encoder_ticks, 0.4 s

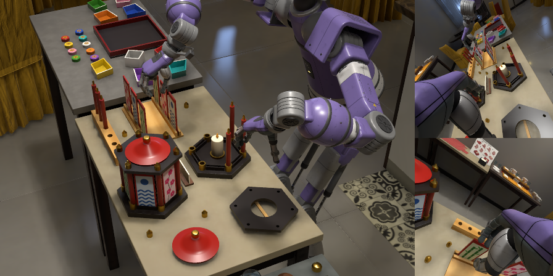R joints 131 38 -112 110 59 -70 89, 552 -113 166, 1 -1 -100, 99 -14 1, 29, tips 15 25 124, 24 69 125, 7 69 126, -10 40 66. L joints 51 67 2 100 104 -99 -48, 415 364 223, 0 0 -100, -36 93 0, 96, tips 15 12 123, 21 -106 124, 4 -106 125, -13 -107 122. Torso joints 444. Base. Camera 1036 1502 1270, -30 -73 -61, -92 39 -2
3536,2475,773,3298,2722,1252,3059,29,15,25,124,24,69,125,7,69,126,-10,40,66,2626,2811,2073,3181,3227,920,1499,96,15,12,123,21,-106,124,4,-106,125,-13,-107,122,444,0,0,2048

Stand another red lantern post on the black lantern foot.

3490,2476,773,3046,2807,1415,2783,29,15,25,124,24,69,125,7,69,126,-10,41,66,2619,2809,2072,3180,3224,922,1496,96,15,12,123,21,-106,124,4,-106,125,-13,-107,122,447,0,0,2048
